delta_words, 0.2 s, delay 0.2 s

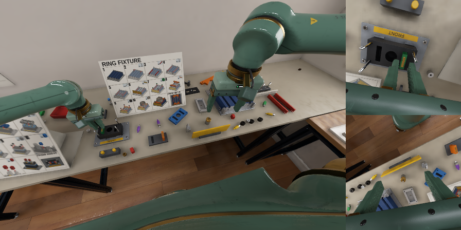R 168 291 252, 1 100 -1, -100 1 -1, 82. L -346 462 285, 1 100 -1, -97 1 -24, 19. Base. Camera 550, 0 80 61, 100 0 0

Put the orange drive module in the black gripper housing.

R left 79 down 55 away 6 ccw 4 tipleft 1 close 22 L up 66 near 33 tipaway 0 B500500500
